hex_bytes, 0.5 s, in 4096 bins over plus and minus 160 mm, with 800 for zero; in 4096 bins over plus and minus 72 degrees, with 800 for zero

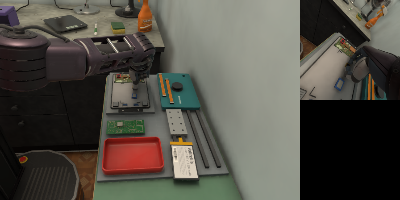R -28 411 595, 1 100 -2, -3 2 100, 3, tips 15 27 91, 16 48 92, 5 37 53, -8 36 47, -18 35 43. Base. Camera 1317, 3 61 79, 100 -5 0

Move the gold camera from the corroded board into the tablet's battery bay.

8017FE81A7FC7FC800FE27E676A8637E588986F800800800800800800800800800800800800
